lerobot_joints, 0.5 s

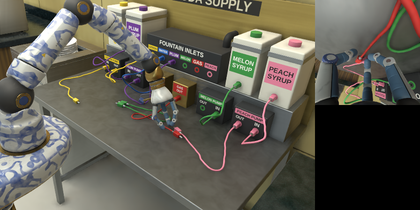R joints -5 44 -25 96 -18 39 10, 533 -234 28, -3 -48 -88, 99 -15 5, 21, tips 0 -36 146, 9 5 147, -8 5 147. Torso joints 475. Base. Camera -230 -817 648, 66 57 -49, 67 -74 4
{"j1.pos": -4.7, "j2.pos": 44.2, "j3.pos": -25.1, "j4.pos": 96.4, "j5.pos": -17.9, "j6.pos": 38.7, "j7.pos": 9.9, "grip.pos": 15, "thumb_x.pos": 0.0, "thumb_y.pos": -36.0, "thumb_z.pos": 146.4, "index_x.pos": 8.5, "index_y.pos": 4.9, "index_z.pos": 146.8, "middle_x.pos": -8.3, "middle_y.pos": 4.7, "middle_z.pos": 147.0, "t1.pos": 474.8, "forward.pos": 0.0, "left.pos": 0.0, "turn_left.pos": 0.0}

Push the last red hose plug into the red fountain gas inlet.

{"j1.pos": -5.8, "j2.pos": 46.6, "j3.pos": -26.4, "j4.pos": 96.2, "j5.pos": -19.2, "j6.pos": 37.1, "j7.pos": 11.6, "grip.pos": 15, "thumb_x.pos": 0.0, "thumb_y.pos": -36.3, "thumb_z.pos": 146.1, "index_x.pos": 9.1, "index_y.pos": 4.7, "index_z.pos": 146.7, "middle_x.pos": -8.1, "middle_y.pos": 4.7, "middle_z.pos": 146.9, "t1.pos": 474.8, "forward.pos": 0.1, "left.pos": 0.1, "turn_left.pos": 0.0}
